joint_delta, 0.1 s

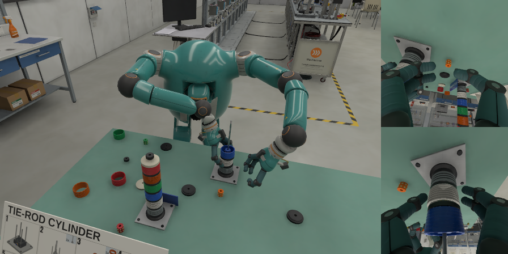R joints 112 37 -88 99 -105 49 123, 514 106 72, 25 43 -87, -87 50 -1, 64, tips 0 -41 141, 12 40 142, -12 40 142. L joints 111 51 -98 48 -39 76 8, 637 169 95, -12 -49 -86, 99 -8 -9, 30, tips 0 24 129, 12 -23 131, -12 -23 131. Torso joints 408. Base. Camera 1316 -42 746, -84 0 -54, 0 100 1

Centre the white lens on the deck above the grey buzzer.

R500500500499501500498497t500502497i500496495m500496495 L500500500500500500500501t500500500i500500500m500500500
